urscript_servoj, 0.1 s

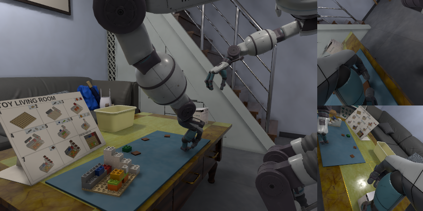R joints 80 97 -68 119 106 -34 -36, 543 -458 276, 0 0 -100, 70 71 0, 50, tips 22 23 153, 30 93 155, 6 93 154. L joints 112 39 -133 116 14 -17 26, 490 39 22, 24 -3 -97, 10 99 0, 12, tips 24 -36 133, 26 -82 135, 9 -54 85. Torso joints 288. Camera 105 864 369, 55 -82 -16, -83 -56 1
servoj([1.4042, 1.6895, -1.1840, 2.0711, 1.8424, -0.5989, -0.6291]) # right
rq_move(148) # right
set_thumb([0.022, 0.023, 0.153]) # right
set_index([0.030, 0.093, 0.155]) # right
set_middle([0.006, 0.093, 0.154]) # right
servoj([1.9610, 0.6873, -2.3159, 2.0240, 0.2464, -0.3044, 0.4529]) # left
rq_move(230) # left
set_thumb([0.024, -0.036, 0.133]) # left
set_index([0.026, -0.082, 0.135]) # left
set_middle([0.009, -0.054, 0.085]) # left
set_torso([0.288])

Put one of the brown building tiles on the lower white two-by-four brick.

servoj([1.4041, 1.6891, -1.1838, 2.0713, 1.8408, -0.5991, -0.6276]) # right
rq_move(149) # right
servoj([2.0125, 0.7027, -2.3397, 2.0624, 0.2730, -0.3039, 0.4468]) # left
rq_move(237) # left
set_thumb([0.024, -0.038, 0.132]) # left
set_index([0.026, -0.079, 0.134]) # left
set_middle([0.009, -0.054, 0.081]) # left
